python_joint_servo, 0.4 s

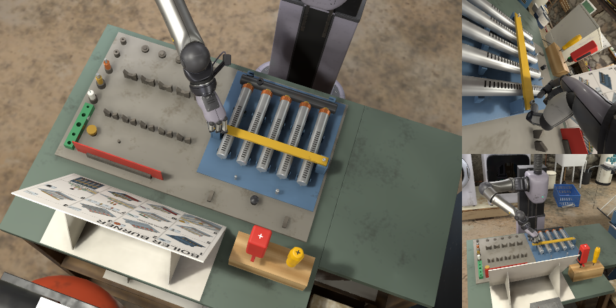R joints 114 63 50 113 -91 -29 3, 489 -145 75, 4 2 -100, 71 70 4, 7, tips 15 25 91, 15 54 92, 5 36 62, -8 34 55. Torso joints 820. Base. Camera 1071 61 1344, -37 -11 -92, -33 94 3
arm.servo_j([1.983, 1.101, 0.866, 1.974, -1.584, -0.510, 0.052])
arm.gripper.move(0.007)
arm.move_thumb(0.015, 0.025, 0.091)
arm.move_index(0.015, 0.054, 0.092)
arm.move_middle(0.005, 0.036, 0.062)
arm.move_ring(-0.008, 0.034, 0.055)
torso.move(0.820)
base.move(0.000, 0.000, 0.000)

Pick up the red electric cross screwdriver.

arm.servo_j([2.039, 1.121, 0.882, 1.995, -1.534, -0.569, 0.032])
arm.move_index(0.014, 0.054, 0.092)
